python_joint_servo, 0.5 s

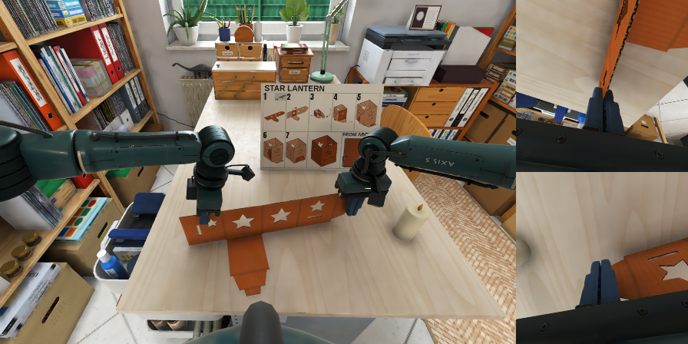R joints 85 43 -102 87 -93 74 37, 509 -243 74, 0 0 -100, -11 99 0, 1. L joints 86 26 -100 94 83 -93 -11, 455 134 106, -4 24 -97, -98 -19 0, 1. Torso joints 353. Base. Camera 113 1 549, 76 1 -66, 1 -100 0
right.servo_j([1.490, 0.759, -1.788, 1.513, -1.621, 1.296, 0.654])
right.gripper.move(0.001)
left.servo_j([1.509, 0.462, -1.743, 1.637, 1.451, -1.615, -0.185])
left.gripper.move(0.001)
torso.move(0.353)
base.move(0.000, 0.000, 0.000)

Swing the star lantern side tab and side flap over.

right.servo_j([1.487, 0.674, -1.787, 1.418, -1.599, 1.296, 1.352])
right.gripper.move(0.000)
left.servo_j([1.497, 0.464, -1.738, 1.651, 1.466, -1.629, -0.083])
left.gripper.move(0.000)
